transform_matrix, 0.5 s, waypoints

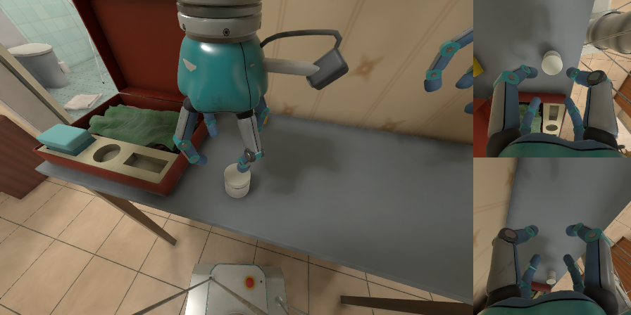R 359 -295 970, 0 1 -100, -83 55 1, 60, tips 0 -37 124, 36 0 123, 0 37 123, -37 0 123. L 305 21 913, 0 1 -100, -82 -57 -1, 62, tips 0 38 124, 38 0 123, 0 -38 124, -38 0 123. Base. Head 2 50. Camera 153 3 1070, 64 2 -77, 3 -100 0
right matrix: -0.553 -0.833 -0.003 0.359 -0.833 0.553 0.009 -0.295 -0.006 0.008 -1.000 0.970; gripper: 0.060; thumb: 0.000 -0.037 0.124; index: 0.036 0.000 0.123; middle: 0.000 0.037 0.123; ring: -0.037 0.000 0.123
left matrix: 0.574 -0.819 0.003 0.305 -0.819 -0.574 0.011 0.021 -0.007 -0.008 -1.000 0.913; gripper: 0.062; thumb: 0.000 0.038 0.124; index: 0.038 0.000 0.123; middle: 0.000 -0.038 0.124; ring: -0.038 0.000 0.123
base: 0.000 0.000 0.000
head: 0.034 0.874

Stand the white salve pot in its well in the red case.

right matrix: -0.554 -0.833 -0.005 0.359 -0.833 0.554 0.010 -0.295 -0.006 0.010 -1.000 0.970; index: 0.037 0.000 0.123
left matrix: 0.523 -0.852 0.001 0.302 -0.852 -0.523 0.007 0.007 -0.006 -0.005 -1.000 0.873; gripper: 0.063; index: 0.038 0.000 0.124; ring: -0.039 0.000 0.123
